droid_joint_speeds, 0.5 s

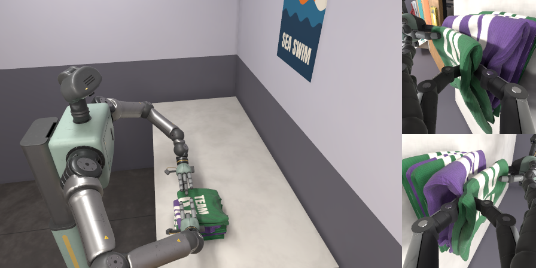R joints 58 73 -87 110 -32 32 38, 428 -172 939, 0 87 -50, 0 50 87, 5, tips 0 -15 146, 23 77 145, 0 7 148, -23 89 140. L joints 52 51 -77 112 -34 11 47, 440 -3 940, 0 -87 -50, 1 50 -87, 7, tips 0 15 144, 23 -78 145, 0 -10 146, -23 -85 142. Torso joints 786. Base. Camera 365 -1031 1939, 12 83 -54, 99 -15 -1

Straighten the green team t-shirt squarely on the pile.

[-0.02, 0.01, -0.01, -0.02, 0.00, 0.02, -0.03, 1.00, 0.000, 0.000, 0.000, 0.000, 0.000, 0.000, 0.000, 0.000, 0.000, 0.000, 0.000, 0.000, -0.01, -0.04, -0.01, -0.02, 0.01, -0.02, -0.01, 1.00, 0.000, 0.000, 0.000, 0.000, 0.000, 0.000, 0.000, 0.000, 0.000, 0.000, 0.000, 0.000, 0.000, 0.000, 0.000, 0.000]
